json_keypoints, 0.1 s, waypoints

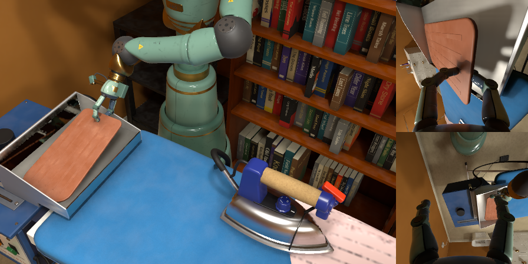R 327 -98 297, 0 0 -100, 0 100 0, 83, tips 0 -50 96, 0 49 97. L 461 79 77, 69 5 -72, -72 -6 -69, 3, tips 0 6 97, 0 -8 92. Camera 899 679 700, -59 -43 -68, -59 81 1
{"right": {"points": [326.8, -97.4, 416.5, 326.6, -149.1, 296.6, 326.7, -45.9, 296.5], "thumb": [0.0, -49.5, 96.4], "index": [0.0, 49.0, 96.9]}, "left": {"points": [378.8, 73.0, 163.8, 452.9, 78.2, 68.8, 469.8, 79.6, 85.0], "thumb": [0.0, 6.2, 96.6], "index": [0.0, -8.2, 91.9]}}

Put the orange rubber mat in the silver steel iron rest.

{"right": {"points": [327.2, -97.6, 416.3, 327.2, -149.4, 296.4, 327.2, -46.2, 296.3]}, "left": {"points": [405.0, 72.2, 180.4, 443.4, 77.1, 64.3, 485.1, 82.6, 88.4], "thumb": [0.0, 23.4, 95.5], "index": [0.0, -25.6, 95.4]}}
